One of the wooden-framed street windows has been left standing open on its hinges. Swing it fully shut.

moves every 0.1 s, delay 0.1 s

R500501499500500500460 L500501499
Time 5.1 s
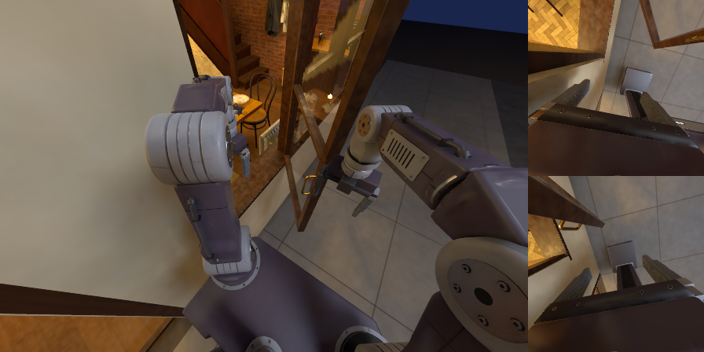C551 R553615317500600500581500442110e554543254 L473618355500600500581500442110e478539293

R502500503502499502460 L500501498
R505500510504498505460 L499500495
R509499518507498508460 L497500491500501500500
R512498524510497511460 L496500488
R514497528512496512460 L496499488500501500500
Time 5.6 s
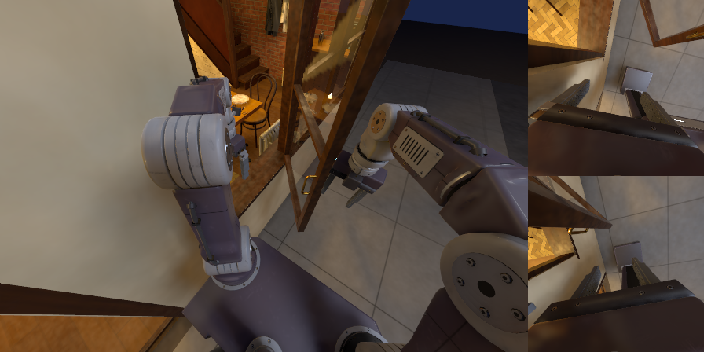C551 R556614324489599509582514445037e558544255 L471618352500600500581500441110e478539290

R515498528512495512462 L496499487
R515498527512496512500 L495499487500501500500
R515497527513496513500 L495500487500502500500
R515497527513496513500 L495499487
R515497527512496512500 L495499487499501501500
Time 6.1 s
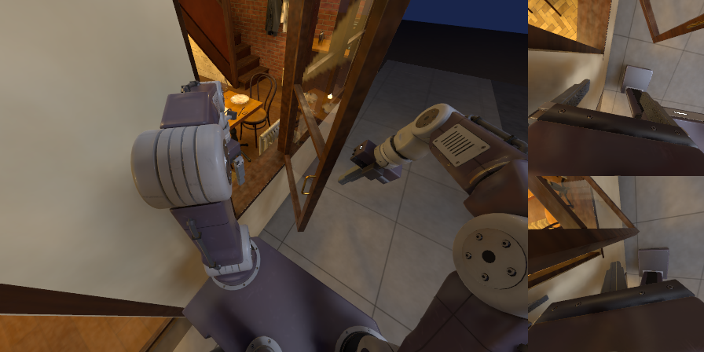C551 R563612339465589528580544459000e566547260 L469617345501600501579500439110e479539283

R513497526512496512500 L495500487499501501500
R512497526512496513500 L495500487
R511497525512496513500 L495499487500501500500
R511496525512496513500 L495499487
R509496522512496512500 L496500488500501500500
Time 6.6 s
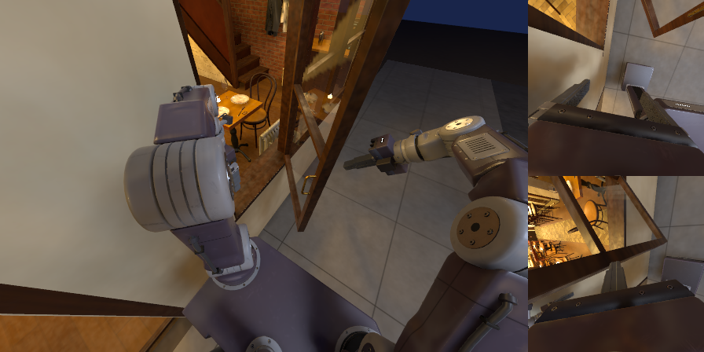C551 R570610353443571542569568477000e578556269 L466617339500600500578500438110e480539277

R507497519511497510500 L496500490
R504498514508498508500 L497500492499501500500
R502499510505499506500 L497500494
R500499506503499503500
R500500502 L499501498
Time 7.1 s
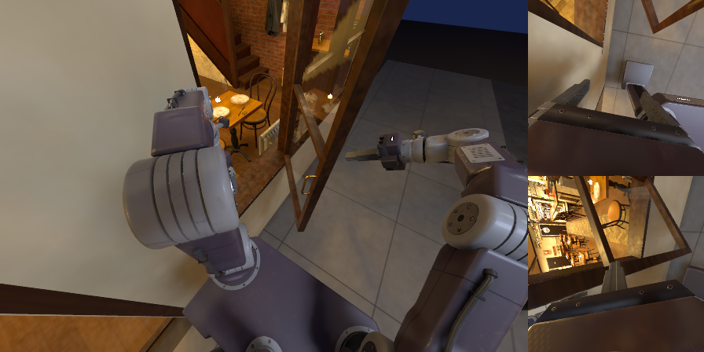C551 R572609360433558547560579489000e584563274 L464616335500600500578499437110e481539275

hold
hold
hold
hold
hold
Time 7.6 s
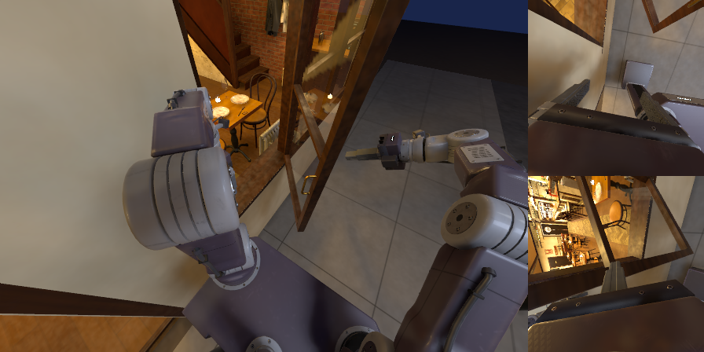C551 R572609360433557547560579489000e584563274 L464616335500600499578499437110e481539275

R500502500
L500501499
hold
hold
R492500498
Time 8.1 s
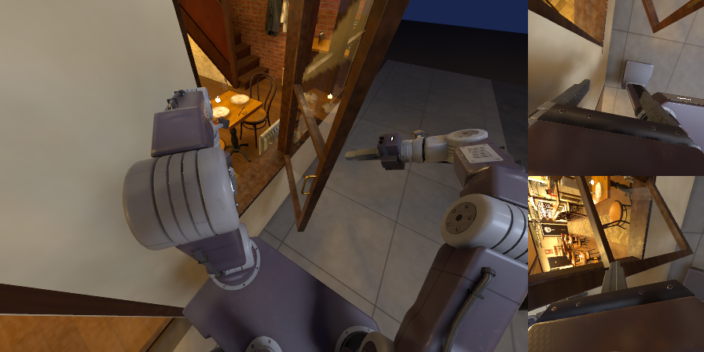C551 R572609360433558547560579489000e584563274 L464616335500600499578499437110e481539275

R484499498
R480500497
R478500497
R472500497501500501500
R466501498502500502500
